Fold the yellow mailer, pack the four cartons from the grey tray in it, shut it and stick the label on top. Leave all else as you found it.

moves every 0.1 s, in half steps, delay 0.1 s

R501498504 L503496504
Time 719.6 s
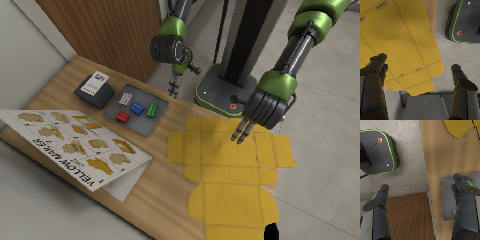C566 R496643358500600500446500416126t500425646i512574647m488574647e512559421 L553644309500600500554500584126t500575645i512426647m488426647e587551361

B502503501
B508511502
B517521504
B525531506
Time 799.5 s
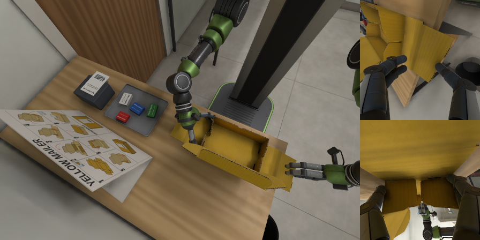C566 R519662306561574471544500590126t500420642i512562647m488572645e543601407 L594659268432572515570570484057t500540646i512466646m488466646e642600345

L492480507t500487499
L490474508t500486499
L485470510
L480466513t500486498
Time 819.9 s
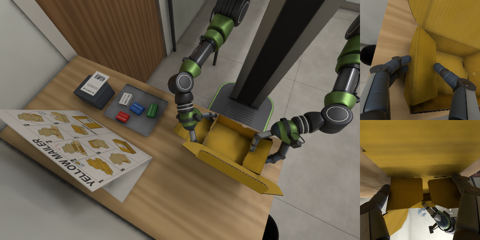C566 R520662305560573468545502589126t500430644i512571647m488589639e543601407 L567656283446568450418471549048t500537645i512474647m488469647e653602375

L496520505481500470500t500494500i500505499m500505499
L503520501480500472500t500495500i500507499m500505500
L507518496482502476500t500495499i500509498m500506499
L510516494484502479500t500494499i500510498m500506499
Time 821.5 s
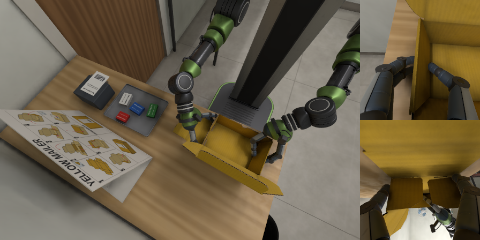C566 R520662305560573468545502589126t500430644i512571647m488589639e543601407 L569661282464569438414502552023t500524644i512484646m488484645e655602375

Lt500484494i500516495m500511496
Rt500489498m500507495 Lt500483494
Rt500486496m500512492 Li500516494m500511496
Rt500486495m500515489 Lt500482494i500517494m500512496
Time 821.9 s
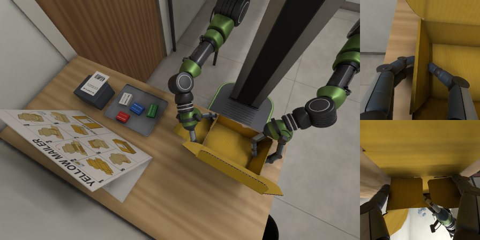C566 R520662305560573468545502589126t500429644i512571646m488590638e543601407 L569661282464569438414502552021t500523644i512485646m488485645e655602375

Rt500486493m500505496 Lt500482493i500517493m500513495
Rt500489495m500496503
Rt500493497i500499500m500496503 Lt500481492i500518492m500514494
Rt500499499m500501498
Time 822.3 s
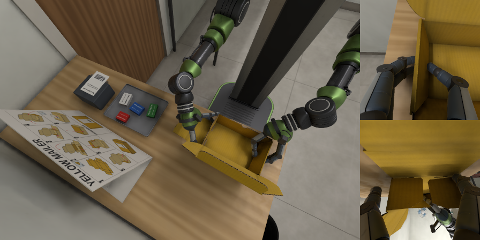C566 R520662305560574468545503589126t500410637i512572646m488598633e543601407 L569661282464569437414502552019t500522644i512485646m488485645e655602375

Lt500480492i500519492m500515494
Rt500501500
Ri500499501 Lt500479491i500520492m500516493
hold
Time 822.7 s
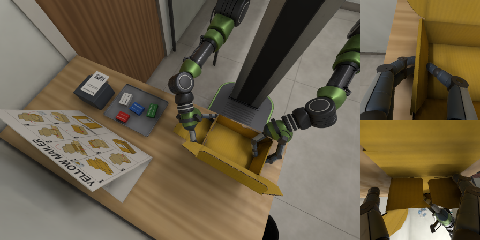C566 R520662305560574468545503589126t500409637i512572646m488595636e543601407 L569661282464569437414502552017t500520643i512486645m488486644e655602374

Rm500505496 Lt500479490i500521491m500517492
hold
Lt500478490i500522491m500518492
Rm500501499
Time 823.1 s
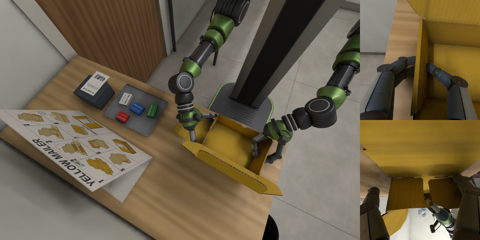C566 R520662305559574468545503589126t500409636i512573646m488597634e543601407 L569661282464569437414502552016t500519643i512487645m488487644e655602374

Lt500477489i500522490m500518492
hold
R503510505m500502498 Lt500476488i500523489m500519491
R495498507497500502500
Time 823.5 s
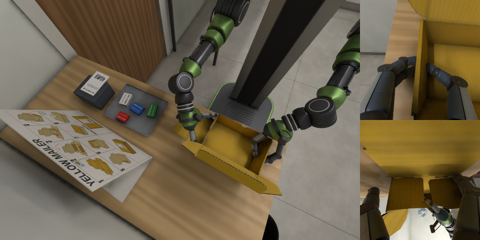C566 R520662305559574468544503590126t500409636i512573646m488596635e543601407 L569661282464569437414502552014t500519643i512487645m488487644e655602375

R483486514499502498500
R464480538496506489500 Lt500474487i500523490m500520491
R452480558494510481500m500505495
R465488552495508482500t500501501m500504496
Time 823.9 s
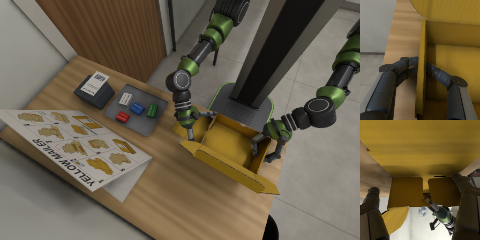C566 R517661308561573468546501589126t500409636i512572646m488595635e543602408 L568661282464569438415502552009t500518642i512491644m488491642e655602375

R483494528t500502502m500504497
Rm500503497
Rm500503498
Rm500498501
